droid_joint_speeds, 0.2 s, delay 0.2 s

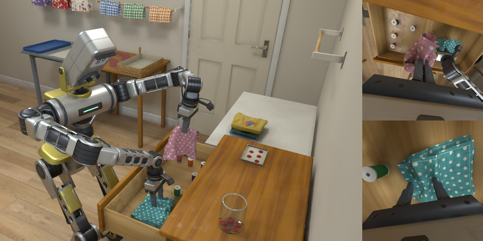R joints 87 -4 -116 74 -91 62 65, 441 73 710, 10 3 -99, 26 -96 0, 49. L joints 111 45 -92 88 -70 106 -119, 451 227 1007, -10 -3 -99, 25 -97 0, 4. Torso joints 310. Base. Camera 1135 -681 1644, -55 70 -46, 77 64 5

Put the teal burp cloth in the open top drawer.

[-0.01, -0.05, 0.01, -0.04, 0.01, 0.01, 0.01, 0.51, 0.00, 0.00, 0.00, 0.00, 0.00, 0.00, 0.00, 0.98, 0.000, 0.000, 0.000, 0.00]
